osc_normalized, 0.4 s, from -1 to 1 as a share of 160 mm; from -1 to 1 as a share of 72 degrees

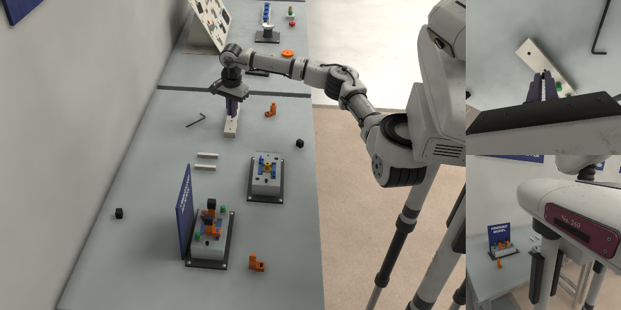R 737 -404 63, -1 -1 -100, 93 -37 -1, 8. Base. Camera 474 860 952, 15 -75 -64, -98 -20 0

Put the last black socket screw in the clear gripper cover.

[-0.121, 0.149, 0.079, 0.004, -0.001, 0.190, 1.00, 0.000, 0.000, 0.000]
